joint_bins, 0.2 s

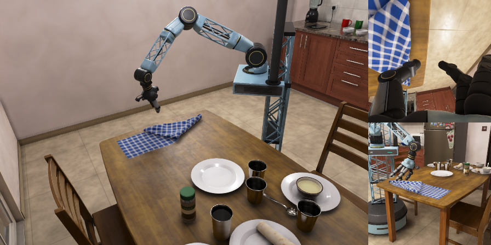R joints -6 57 39 89 -52 69 110, 686 286 135, -5 -35 -94, 72 -67 21, 44, tips 0 -35 176, 30 122 159, 0 32 179, -30 125 157. Torso joints 541. Camera 0 1835 968, 26 -83 -50, -96 -27 -5

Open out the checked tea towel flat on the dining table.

121 147 126 86 153 149 144 74 128 128 128 128 128 128 128 128 128 128 128 128 127
